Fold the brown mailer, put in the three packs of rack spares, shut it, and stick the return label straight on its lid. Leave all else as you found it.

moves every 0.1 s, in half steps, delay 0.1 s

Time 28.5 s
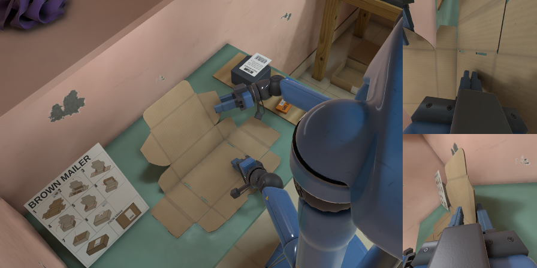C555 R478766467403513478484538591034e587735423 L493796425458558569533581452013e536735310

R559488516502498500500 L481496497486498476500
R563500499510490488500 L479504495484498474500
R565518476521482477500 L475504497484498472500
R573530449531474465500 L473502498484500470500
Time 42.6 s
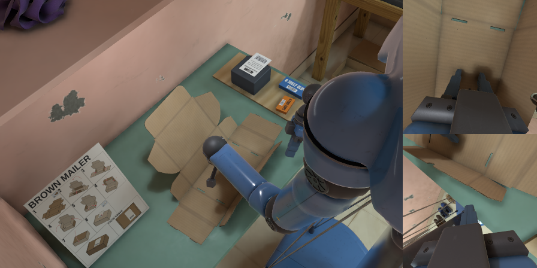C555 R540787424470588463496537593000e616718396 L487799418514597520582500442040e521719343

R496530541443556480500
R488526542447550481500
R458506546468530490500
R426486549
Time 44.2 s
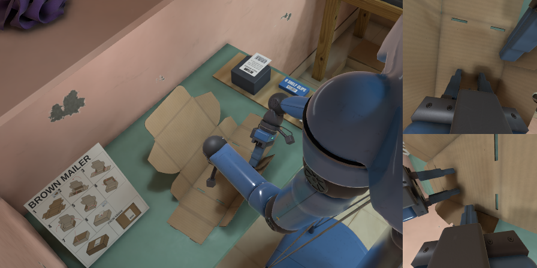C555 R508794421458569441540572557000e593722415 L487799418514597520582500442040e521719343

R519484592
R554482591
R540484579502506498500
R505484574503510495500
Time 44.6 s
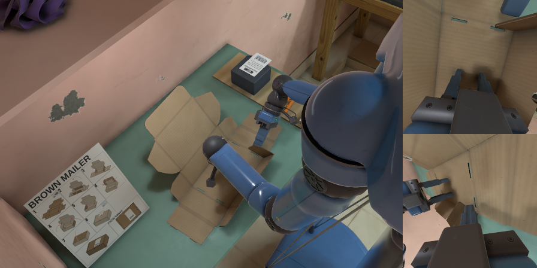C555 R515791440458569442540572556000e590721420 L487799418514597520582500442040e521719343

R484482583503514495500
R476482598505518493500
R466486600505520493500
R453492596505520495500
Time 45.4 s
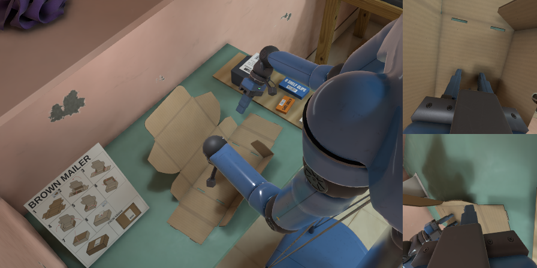C555 R498787476450576459559565548000e574714441 L487799418514597520582500442040e521719343

R435528497505516495500
R458526472504512497500
R502510457500502502500
R540492452497490505500
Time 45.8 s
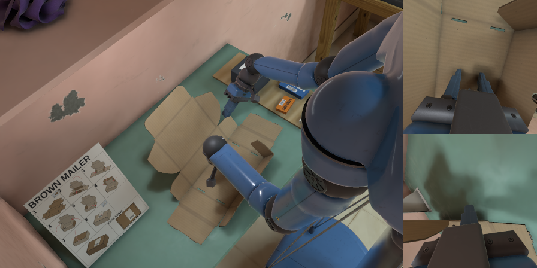C555 R486792474448578466565562543000e566710444 L487799418514597520582500442040e521719343

R545490433495482507500
R532494411493480507500
R512502399
R496510400
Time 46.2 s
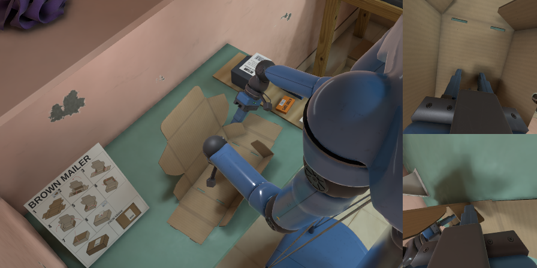C555 R495789458449575458557566548000e576717433 L487799418514597520582500442040e521719343

R477518408498498500500
R461524423
R447524453
R443520482
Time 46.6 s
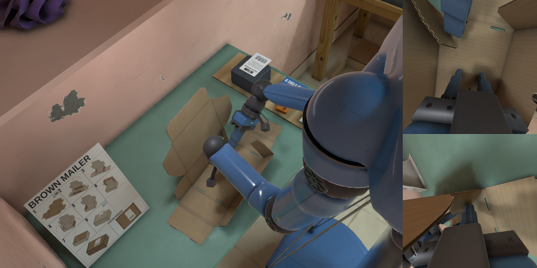C555 R489793439449574457557567548000e580719424 L487799418514597520582500442040e521719343

R459512498
R480506503
hold
R503500504
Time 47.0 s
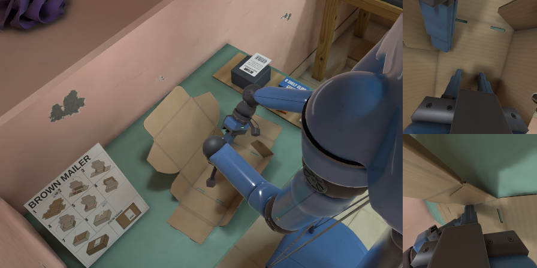C555 R482795438449574456557567548000e573717427 L487799418514597520582500442040e521719343

R533492507
R562484521
R569476571
R557474615
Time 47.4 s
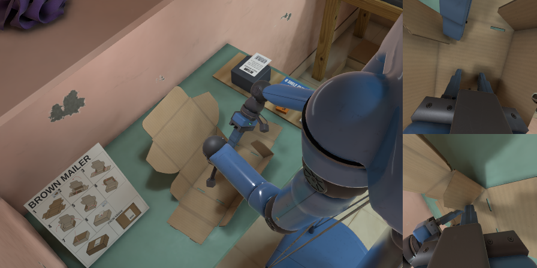C555 R491792442449574456556567548000e580719424 L487799418514597520582500442040e521719343

R535482592
R514494540
R504500512
hold
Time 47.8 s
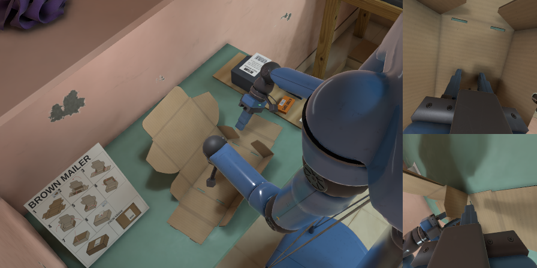C555 R499788457449574456556567548000e581719429 L487799418514597520582500442040e521719343

hold
hold
hold
hold
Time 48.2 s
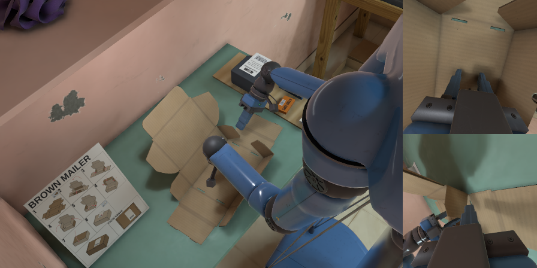C555 R499788457449574456556567548000e581719429 L487799418514597520582500442040e521719343

R494504503
hold
R494504503
hold
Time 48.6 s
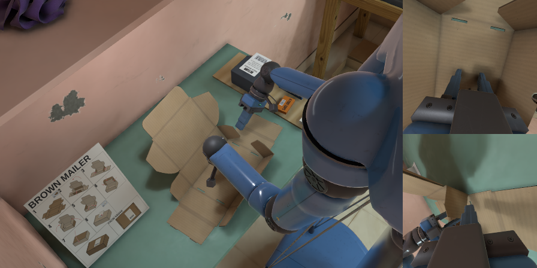C555 R498788457449574456556567548000e580718429 L487799418514597520582500442040e521719343

hold
R512474512502498500500 L492490487500498498460
R526444514504490501500 L486458470499490494500
R526432486519462507500 L486430445499466480500
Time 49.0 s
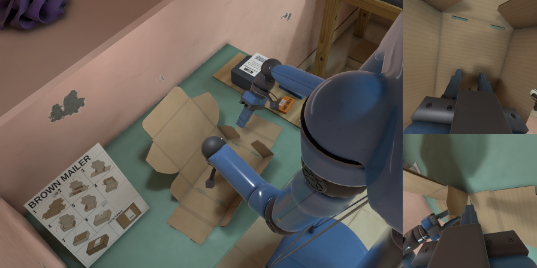C555 R500784459450575456556567550000e581719429 L486796416515597519582499443040e521720342

R519432453534432513540 L494422418497442462500
R510442426538420515500 L500430401495430452500
R496456416540418514500 L503440393495426452500
R480480416540418514500 L506452390493426452500
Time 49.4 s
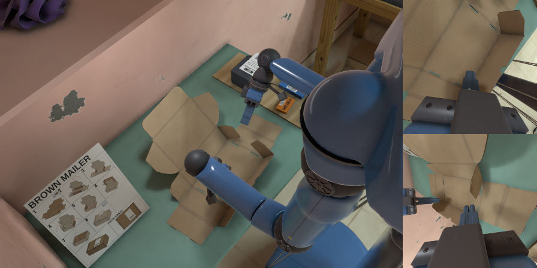C555 R503771448465582455516553583009e584720424 L484781398531591528595473484000e526721332

R464500420538418515500 L511466391493428451500
R455516424538418515500 L525496393495428450500
R453528428538420515500 L536526400495428452500
R459548439538420515500 L536550414495430452500
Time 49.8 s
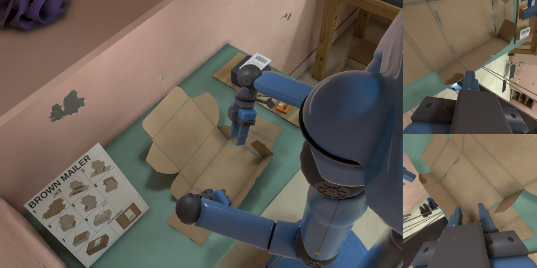C555 R495772430482592465456524586040e580720420 L488777375542579545574441534000e537722324

R465566452536424515500 L527568434496436456500
R475584467526448510500 L509574464496462474500
R483592478513474506500 L495568491497488490500
R490582487 L492542501
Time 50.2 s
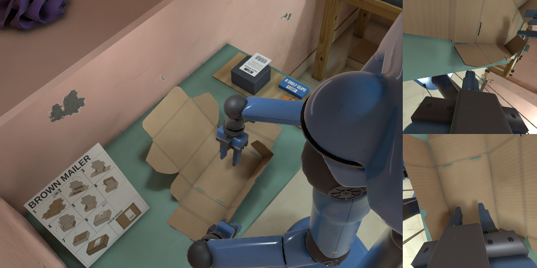C555 R489785421487597479421502561040e574719417 L492789363541569559541428556000e543721325

R493564493
R497548496 L502502500
R500532498 L496498503
R502526498 L467486525
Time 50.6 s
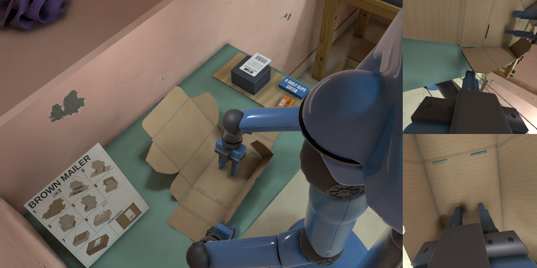C555 R487799419486597480418500558040e569717417 L491794364542569559540428557000e540721325

L435476554
L438480572
L457490581
R504526497498500500500 L473502595500498500500
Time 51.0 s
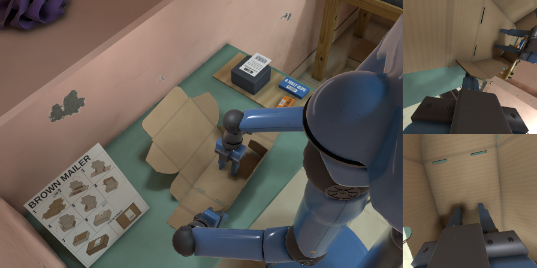C555 R487799419487597481418500558040e569717417 L481790375542570558540428557000e531722326

L483508604
L511512587
L541516563
L560518536
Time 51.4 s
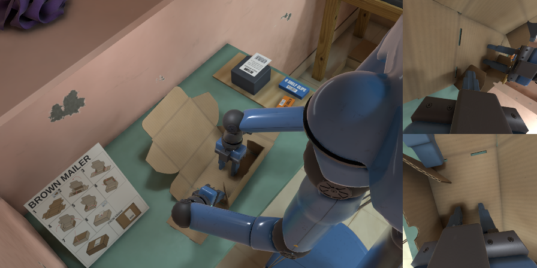C555 R487799419486597481418500557040e569717417 L482792395541570558540429557000e524721329

L561514516
L541512502
L512508496
L469500494
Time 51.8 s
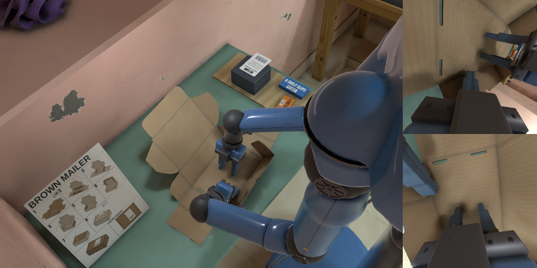C555 R487799419486597481418500557040e568717417 L492794398540570559540429557000e531722326

L429490486
L420480449
L433480415
L436484434498496500500
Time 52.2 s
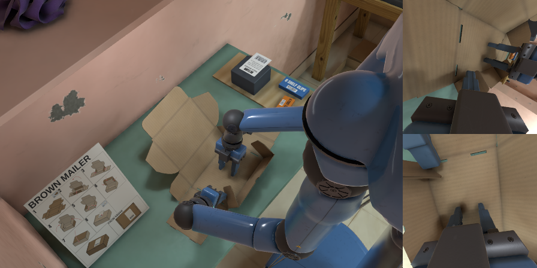C555 R487799419486597481418500557040e569717417 L480791390541570559540428557000e525721329

L429486470496490501500
L413486486494486501500
L398484490492482503500
L389486500492480503500
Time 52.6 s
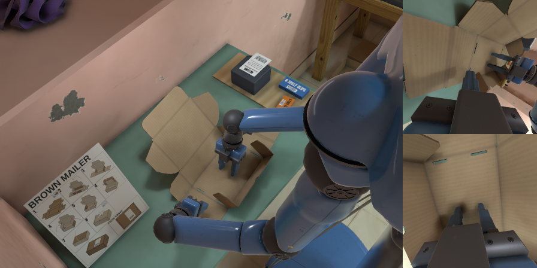C555 R487799419486597481418500557040e569717417 L463787382535571560535430562000e518720329

L389494512492480503500
L391502530492480503500
L400510547492482503500
L420518560492482503500
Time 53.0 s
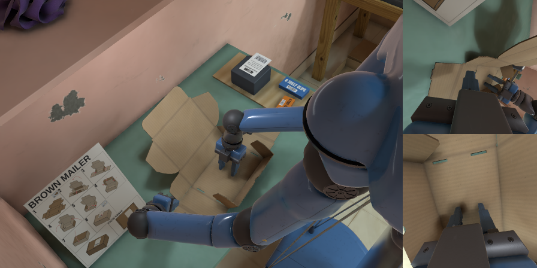C555 R487799419486597481418500557040e569717417 L443786385526575561528434570000e501716333

L443526567494482503500
L479532564494484503500
L509530549496488503500
L538512511500498500500
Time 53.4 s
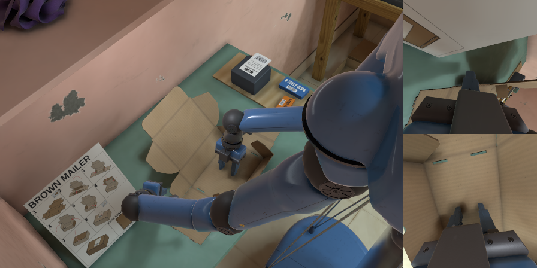C555 R487799419486597481418500557040e569717417 L432791400516578560519438576000e489709340

L558490480504510499500
L582486482508518497500
R502526498 L601494500509520495500
L598500522508514497500
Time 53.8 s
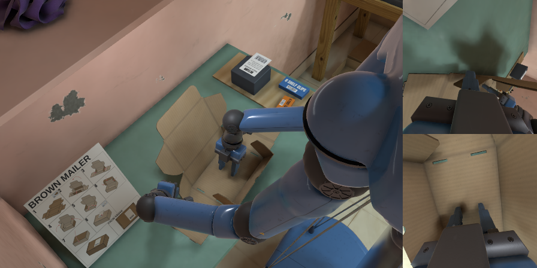C555 R487799419486597481418500557040e569717417 L446789398521576562524435572000e501715337

L591508540
L578518553
L561524560
L527524565
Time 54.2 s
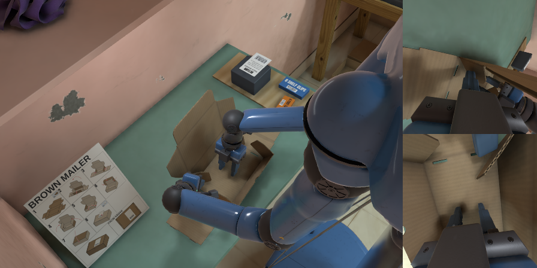C555 R487799419486597481418500557040e568717417 L465791406523575562527434570000e516720334

L499522561
L489514538
hold
L496502501
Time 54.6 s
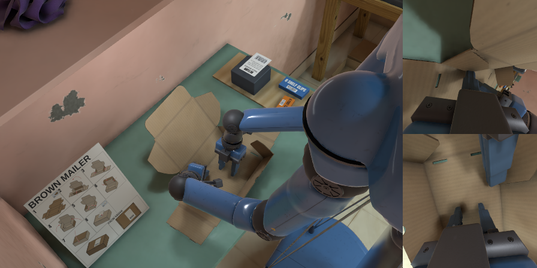C555 R487799419486597481418500557040e569717417 L467794416524574562527433569000e513718339

hold
hold
hold
L492504503
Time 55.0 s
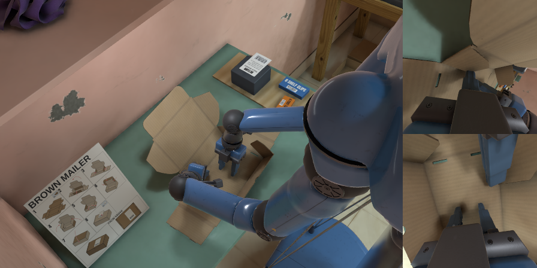C555 R487799419486597481418500557040e568717417 L467794416524574562527433569000e513719339

L490506503
hold
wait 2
L494504503
L494504501
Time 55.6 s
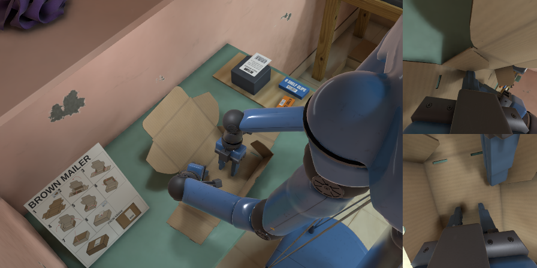C555 R487799419486597481418500557040e569717417 L466795416524574562527433569000e512718339

L500494472
L497482438
L456478421
L414476419496500501500
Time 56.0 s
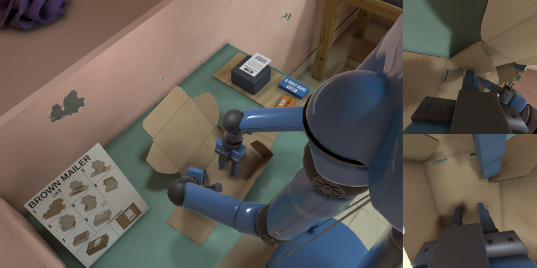C555 R487799419486597481418500557040e569717417 L466792410524574562527433569000e516720335

L422480420483506507500
L452488420470512514500
L465488408457516522500
L464490392447518526500
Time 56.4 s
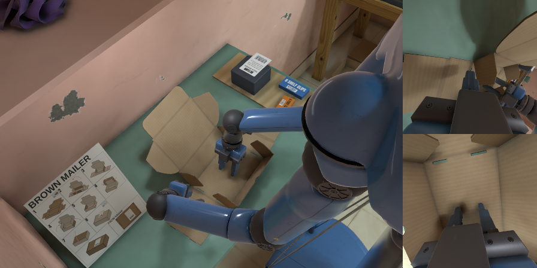C555 R487799419487597481418500557040e569717417 L452788392521582553534443575000e512719334

L470512389445518526500
L479538396449518525500
L486546417457516522500
L491542441466512517500
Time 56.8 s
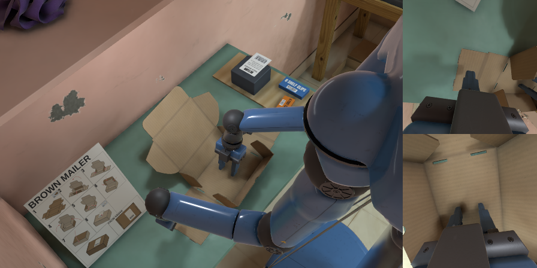C555 R487799419486597481418500557040e569717417 L447788371510597521550477584000e516720332

L495528468479506509500
hold
L496504501
hold
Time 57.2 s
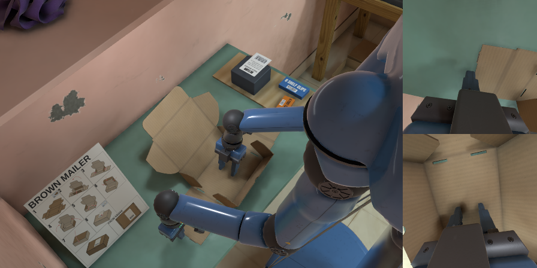C555 R487799419486597481418500557040e568717417 L446795360500600500557500582000e518720331

hold
L494518501496502503500
L492532499494502503500
L494530501
L497520507498500500500
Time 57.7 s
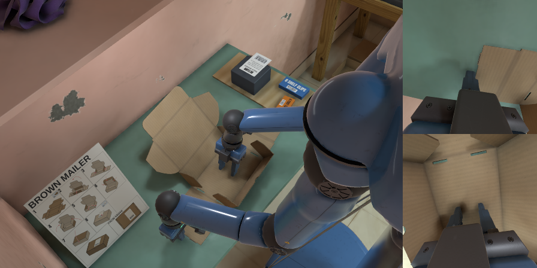C555 R487799419486597481418500557040e569717417 L446797360499600498558502581000e518720332

L501512510
L504508514
L504502514504500497500
L501496510509500493500
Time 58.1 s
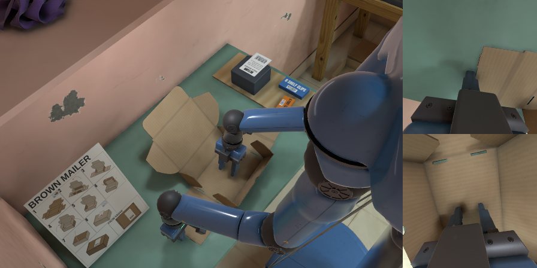C555 R487799419486597481418500557040e568717417 L446800361498600497558504581000e517720332

L499492506520500487500
L499490506531500479500
L501492510540500470500
L504492514546500465500
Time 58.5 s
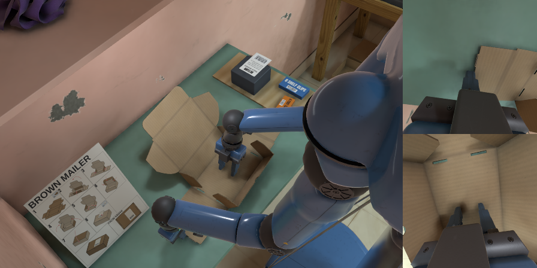C555 R487799419487597481418500557040e569717417 L447798361507599511558487581000e516720331

L509490521549500465500
L514484528549500465500
L521468535542502470500
L529454544533502475500
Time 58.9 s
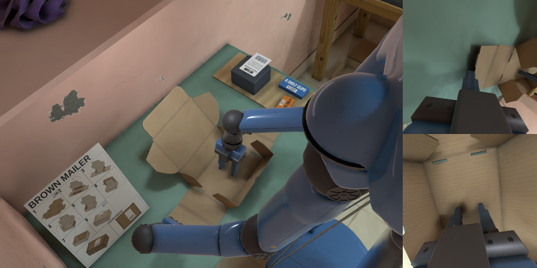C555 R487799419487597482418500557040e568717417 L448795363530585543549447569000e504717329

L527438547524500482500
L529430548514500488500
L537432557507500493500
L544440568504500497500
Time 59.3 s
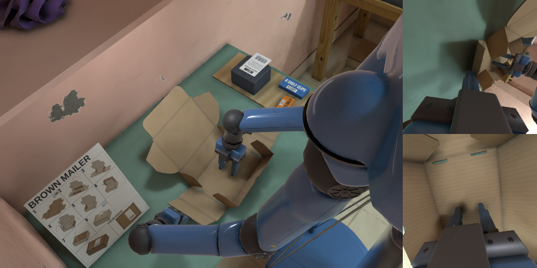C555 R487799419486597481418500557040e569717417 L454784372540572557542430558000e506718329

L549456576
L552472577
L544488566
L531500550
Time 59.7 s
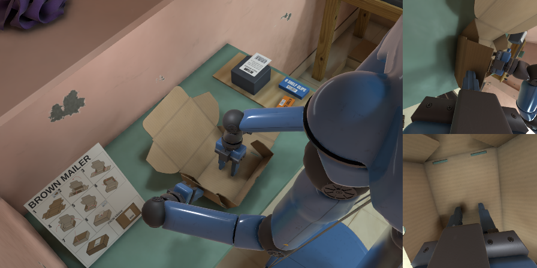C555 R487799419486597481418500557040e568717417 L466771388541570558541429557000e517720331

L514504528
hold
L496502503
hold
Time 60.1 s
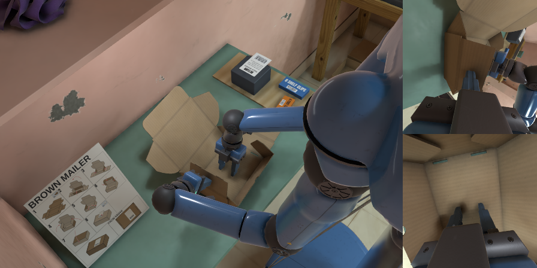C555 R487799419486597481418500557040e569717417 L471771395541570558541428557000e519721331

hold
hold
hold
L496502503
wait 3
L464508463
L434518423
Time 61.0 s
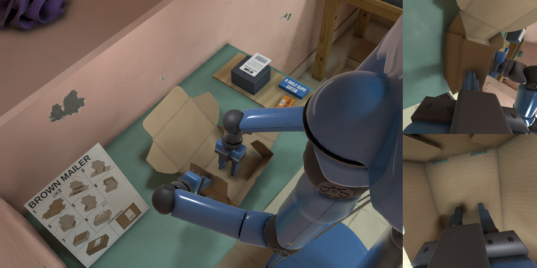C555 R487799419486597481418500557040e569717417 L470771394542570558541428557000e519721331

L426540410
R502522498 L433560415500500498540
R504492497502500498500 L450564436502500498540
R504456499505500495540 L468556460505500495540
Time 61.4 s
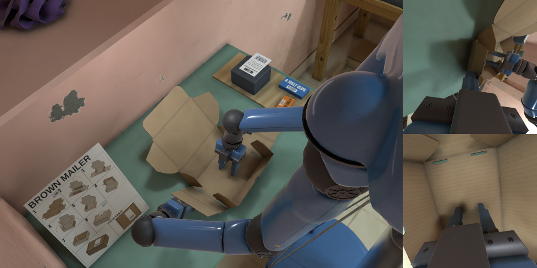C555 R487799419486597481418500557040e569717417 L457778377542569559540427556000e508718330

R501412504509502495540 L480546475505500495540
R508392511511502492540 L487534480506500497540
R524406539511500492540 L496518486502500500540
R536430570511500492540 L499506494500500500539
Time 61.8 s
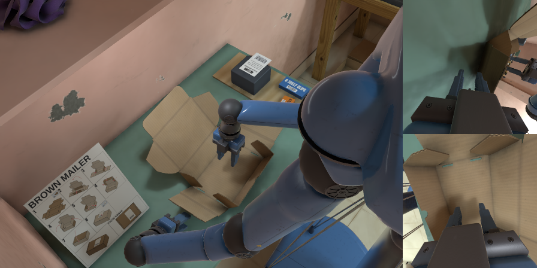C555 R487780421492599488418500558050e571718416 L451789370545564563537423552036e496714328

R546460592511502490536
R547484600513502490500
R539504585511500490500
R529518561507500491500
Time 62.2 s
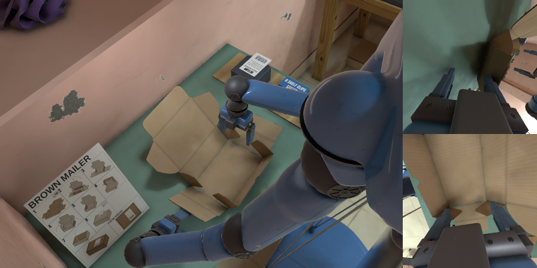C555 R497773440498600497418500558093e574719418 L451789370545564562537423552068e495714328

R516526530501500490500
R509528507494500485500
R513520492492502487500
R522512485493502491500
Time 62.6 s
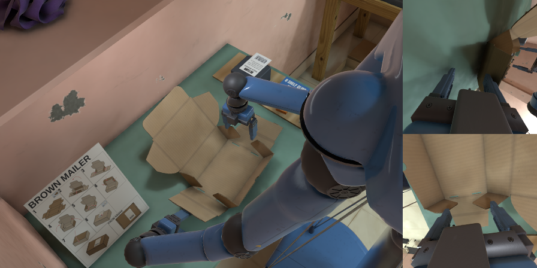C555 R500778446505600496418507558092e572718421 L451789369545564562537423552068e495714328

R530514482492500489500
R528516482492500489500
R519522489500500500500
R510524497508500511500 L501498506
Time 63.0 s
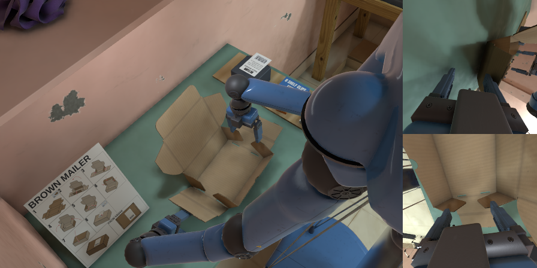C555 R505778442510599493419512558092e573718420 L452789369545564562537423552068e495714328

R504524499505500507500 L511482519
R500522500500500500460 L523468535
R498526500497500496460 L529466544
R494530501497500496460 L527474545
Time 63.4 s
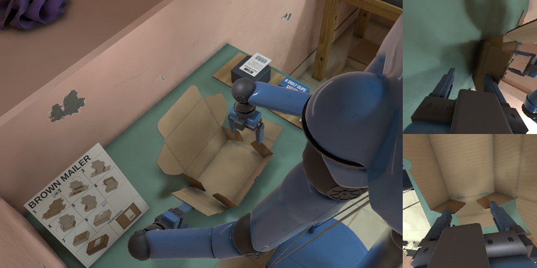C555 R505779442504600498419504558092e578719418 L454786373545564562537423552068e501716329

R492534503500500502500 L514488528
R494538501501498504500 L500498512
R498540498500498502500 L495502505
hold
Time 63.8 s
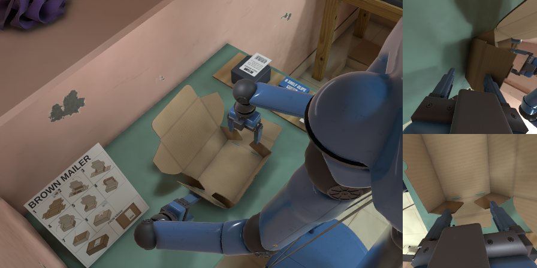C555 R503779443498600501419498558091e579719418 L459781379545564562537423552068e506718330

R506536497495500495460
R504528499495500495466
hold
hold
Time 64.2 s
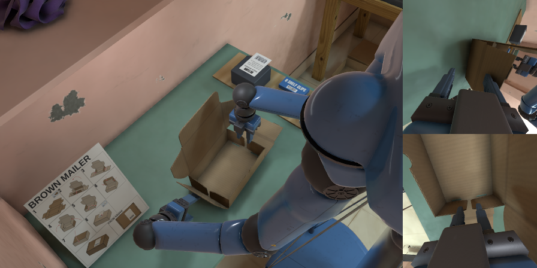C555 R503783442500600501419500558028e579720418 L458782379545564562537423552068e506718330

hold
R500510500
R500516500
R500522500498500500495
